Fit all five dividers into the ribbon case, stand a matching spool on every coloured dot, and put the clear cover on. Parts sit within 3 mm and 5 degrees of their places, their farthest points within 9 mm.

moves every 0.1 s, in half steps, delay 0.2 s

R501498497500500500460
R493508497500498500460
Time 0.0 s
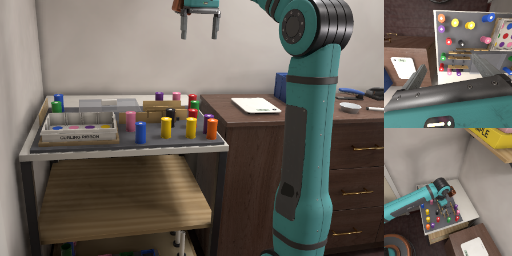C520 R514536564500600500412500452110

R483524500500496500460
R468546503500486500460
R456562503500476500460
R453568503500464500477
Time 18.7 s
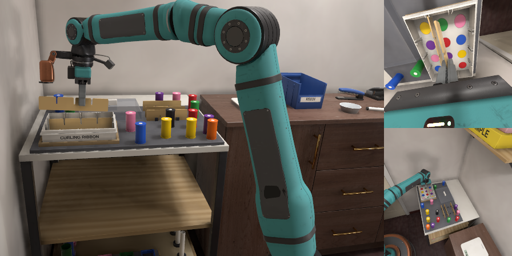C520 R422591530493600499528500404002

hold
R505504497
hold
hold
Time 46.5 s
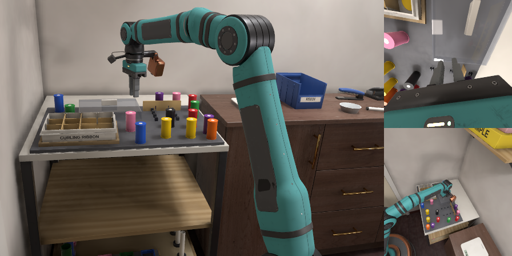C520 R456596585500600499445500584020

R559508579500544500500
R555518574500534500500
R547526562502522499500
R531532542
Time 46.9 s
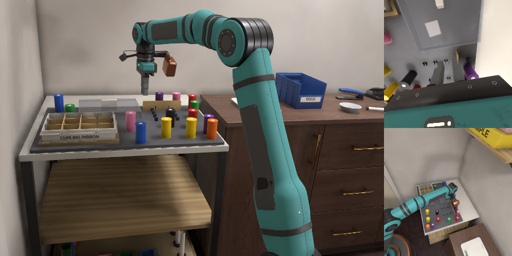C520 R465597598500600499469501595020

R519530524
R508518509
hold
hold
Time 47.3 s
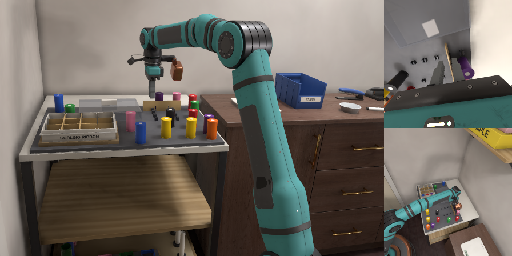C520 R470602605500600500475500597020

R502498499
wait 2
R502506499
R500516500500502500500
R500530500
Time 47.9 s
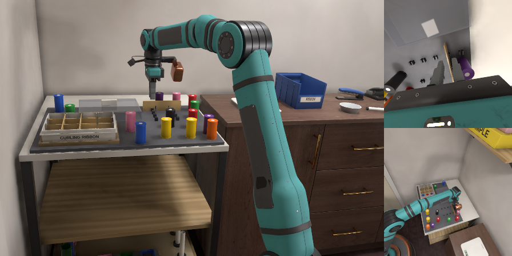C520 R470603605500600500475500597020

R499538498
R501538497
R501530497
R502518499
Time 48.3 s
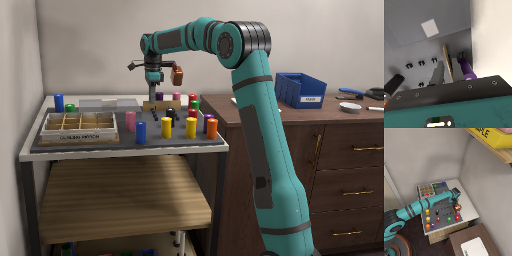C520 R470608605500600500476500597020

hold
R502502499
hold
hold
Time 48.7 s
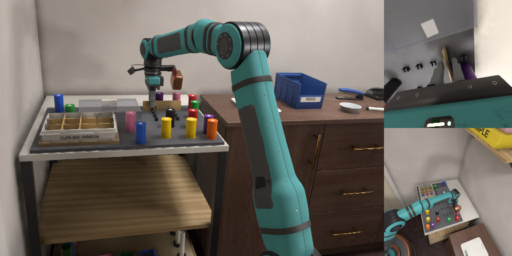C520 R470612605500600500476500597020

hold
R502496499500500500480
hold
hold
hold
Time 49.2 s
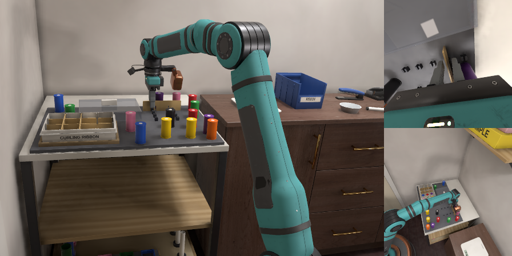C520 R470612605500600500476500597014

R500492500
R499476498
R499454496500498500500
R495430482501494502500
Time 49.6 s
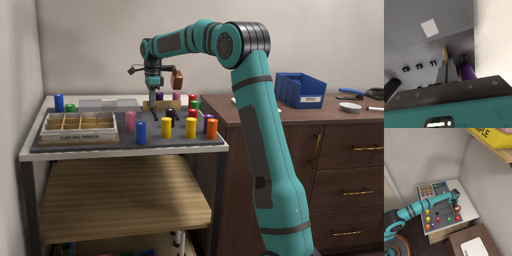C520 R470612605500600500476500597002

R489416466500486500500
R478418443500474500500
R471432426501464497500
R467454421501456497500
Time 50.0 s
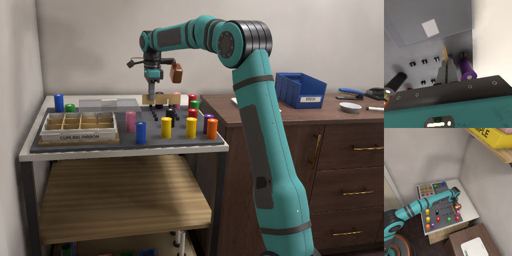C520 R469603603500600500473500596002

R470468421501454497500
R470480424502452499500
R471486426502452499500
R471488423502452499500
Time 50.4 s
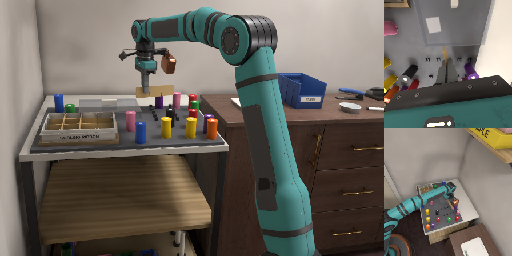C520 R464594591502600501452500588002

R471492423502452499500
R471494423502452499500
R470494424502452499500
R470496424502452499500
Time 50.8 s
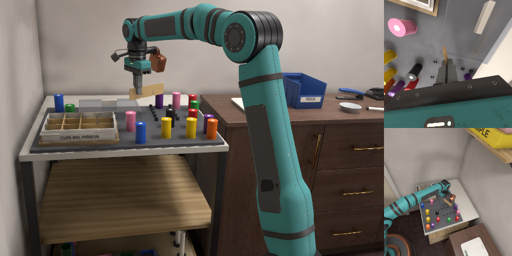C520 R459592579502600502430500571002

R471494426502452499500
R471496426502452499500
R471494426502454499500
R470494424503454501500
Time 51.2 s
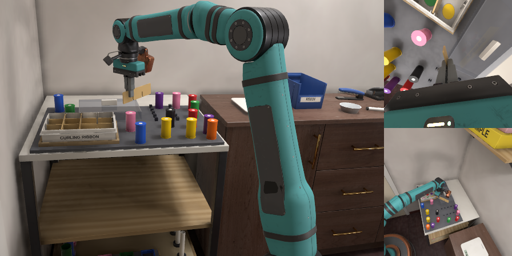C520 R453592566503600504413500549002

R470496424503452501500
R470494424503452501500
R470496424503452501500
R470496424501452502500
